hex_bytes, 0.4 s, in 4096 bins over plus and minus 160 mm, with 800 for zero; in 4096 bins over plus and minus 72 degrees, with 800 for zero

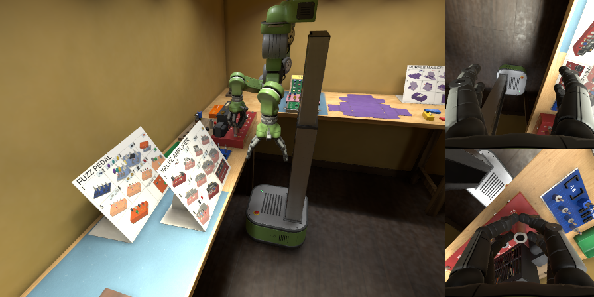R 60 580 1222, 0 100 1, -84 0 -55, 0, tips 19 -8 146, 18 5 146, -18 20 146, -18 -18 147. L 157 518 798, 0 100 0, -98 0 18, 126, tips 18 74 147, 18 -74 147, -18 -74 147, -18 74 147. Base. Camera 722, -2 51 86, 100 4 0

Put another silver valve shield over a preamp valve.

7F984A8988008039E9FFF800800800800800800800800800800800800800800800800800800000800800800800800800800800800800800800800800800
